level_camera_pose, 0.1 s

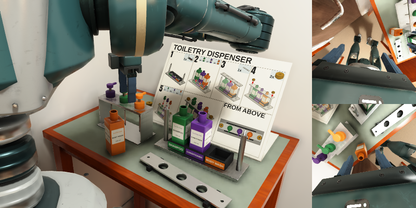R -76 302 723, 0 100 0, 39 1 -92, 66. L -346 121 631, 0 100 0, 99 0 14, 110. Base. Camera 1257, 0 42 91, 100 -1 0
R481575431500600500539501408066 L413530408500600500599500514110 B500500500

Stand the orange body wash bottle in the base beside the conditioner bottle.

R473579432499600500548501412066
